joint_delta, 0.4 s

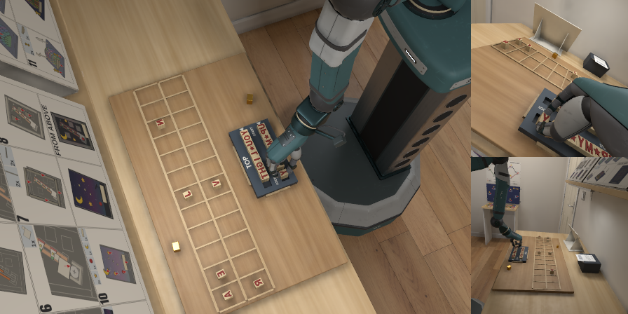R joints -19 60 130 -49 24, 447 161 48, 0 25 -97, 100 0 0, 6, tips 16 32 124, 16 61 125, 6 43 69. Torso joints 778. Base. Camera 753 526 1206, -17 -35 -92, -92 38 2

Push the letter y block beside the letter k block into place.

R508499502502491494t500515496i502488496m500500495 B500500500
